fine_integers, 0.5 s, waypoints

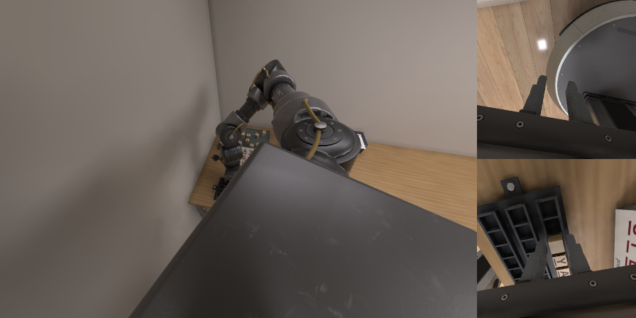R 321 -382 888, 0 0 -100, 35 -94 0, 30. L 73 254 480, 0 0 -100, 0 -100 0, 30. Base. Head -58 53. Camera 90 -63 1572, 32 -51 -79, -85 -53 0
32129,-38192,88771,-30902,-5512,51,2981,7296,25373,47964,-31379,18,67,2999,0,0,0,-10104,9189

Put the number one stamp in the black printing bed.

33315,-39998,97610,-30896,2463,-76,3281,7301,25369,47965,-31378,18,67,2999,1,0,-2,-10101,9188
